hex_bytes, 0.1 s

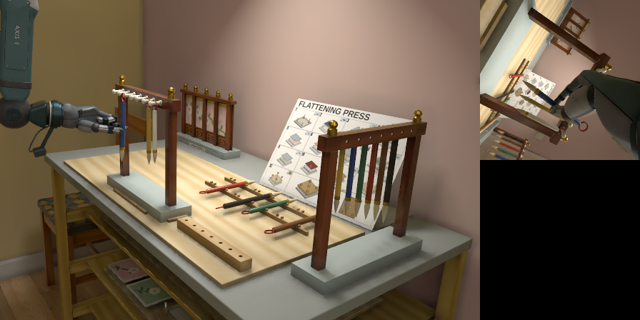R -283 244 1080, 97 19 -17, 19 -8 98, 0, tips 16 36 124, 16 57 126, 6 45 63. Base. Camera 462, 1 28 96, 100 -5 0

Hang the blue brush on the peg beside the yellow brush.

81583583A7F77BB7DDFFF800800800800800800800800800800800800
